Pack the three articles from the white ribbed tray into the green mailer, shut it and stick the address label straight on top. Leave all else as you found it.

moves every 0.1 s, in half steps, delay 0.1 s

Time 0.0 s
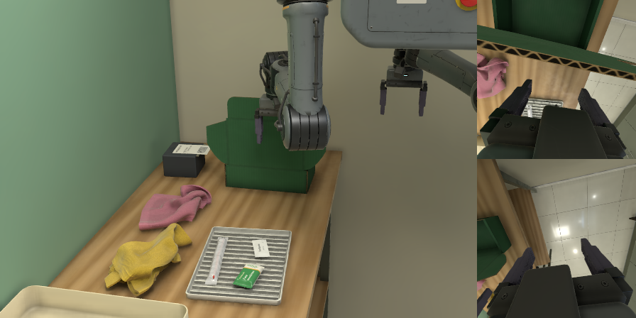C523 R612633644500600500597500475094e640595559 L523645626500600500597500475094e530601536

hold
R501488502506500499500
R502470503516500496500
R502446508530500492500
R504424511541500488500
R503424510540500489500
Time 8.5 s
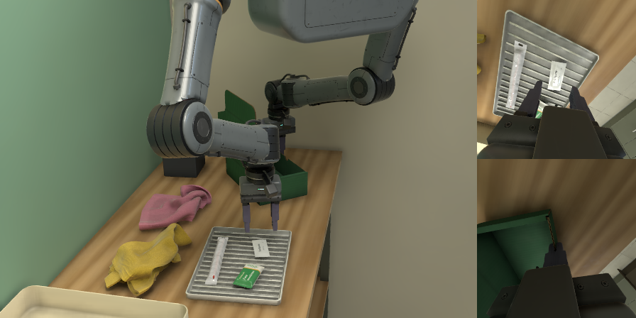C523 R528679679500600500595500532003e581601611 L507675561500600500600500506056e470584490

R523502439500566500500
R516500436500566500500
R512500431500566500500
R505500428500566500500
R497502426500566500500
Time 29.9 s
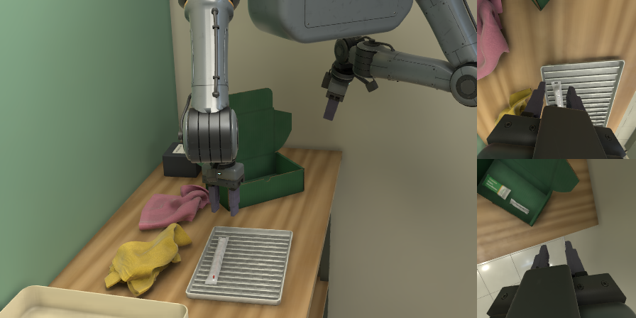C523 R562634652483593534534474590035e630589565 L485673577500600500591500459043e483588494

L480510387498462501500e558432432
L483508409498470501500
L487506436500480500500
L493504467501490502500
hold
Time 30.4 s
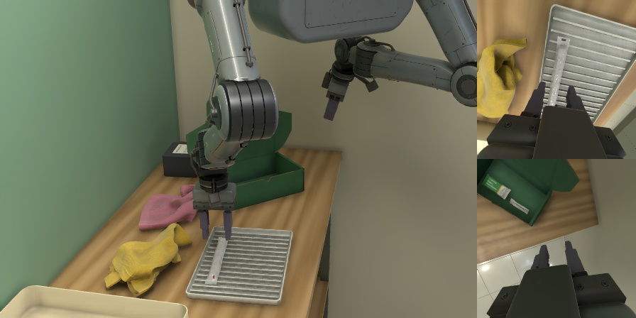C523 R562634652483593534534473590035e630589565 L480675552500600500599500486043e499572478

L500500500
hold
L500502500
L499518498
L498538497
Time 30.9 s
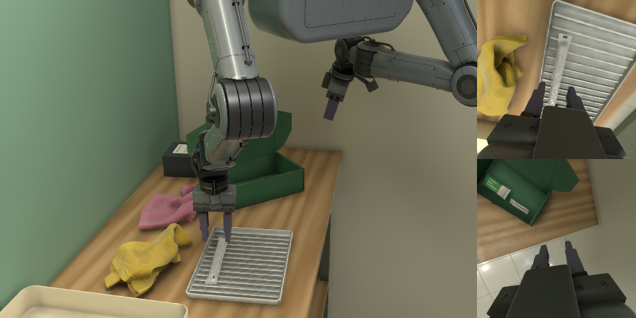C523 R562634652483593534534473590035e630589565 L480676552500600500599500486043e498571478

L500548496
L500550496
L501544497
L500534500
L500518500
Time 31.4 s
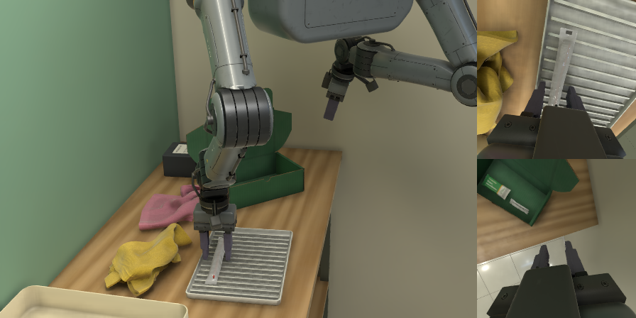C523 R562634652483593534534473590035e630589565 L480689551500600500599500486043e497576482

hold
L500504500500500500475
hold
hold
hold
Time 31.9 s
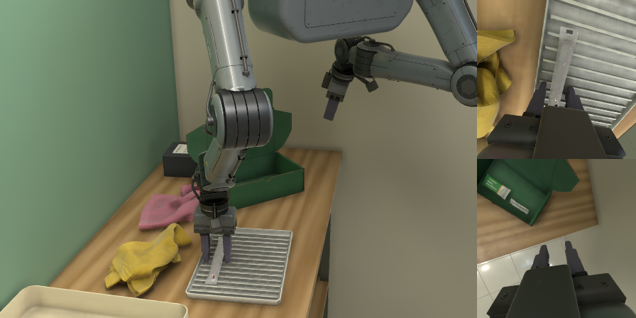C523 R562634652483593534534473590035e630589565 L480689551500600500599500486024e497577482

hold
hold
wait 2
L500478500
L503448505
L508428530501508502500
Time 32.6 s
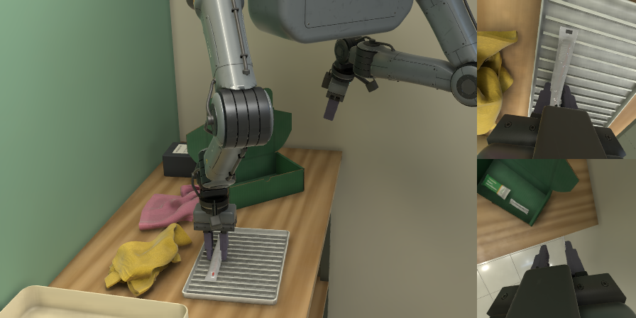C523 R562634652483593534534473590035e630589565 L480686551500600500599500486024e497576482

L517424562502518503500
L524436590503524505500
L528454606505530504500
L531466611505532504500
L532472613504532507500
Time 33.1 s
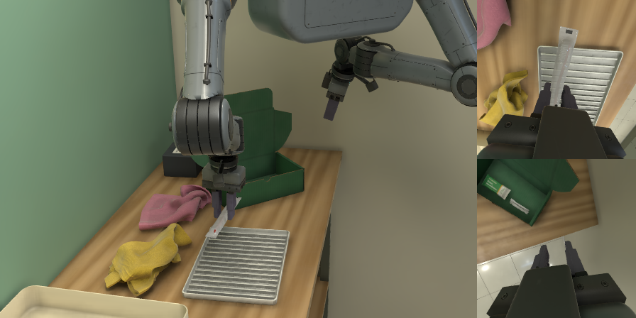C523 R562634652483593534534473590035e630589565 L486669572496600504594505466024e480580485

L531478611504532507500
L533484615505534504500
L538486616505534504500
L537488617506534506500
L530488618506534506500
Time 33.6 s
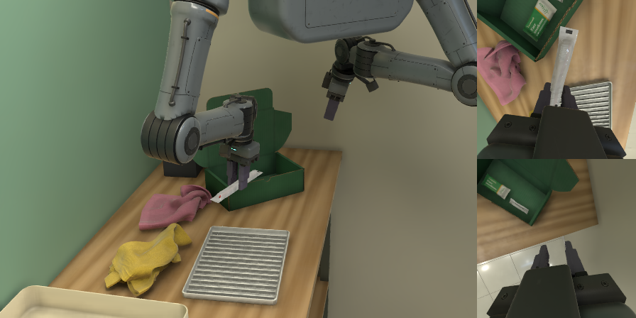C523 R562634652483593534534473590035e630589565 L494664604491599510578513439024e463596514

L533490615505532504500
L536490615506532506500
L534490616506534506500
L528496615506532506500
L528508606505530504500
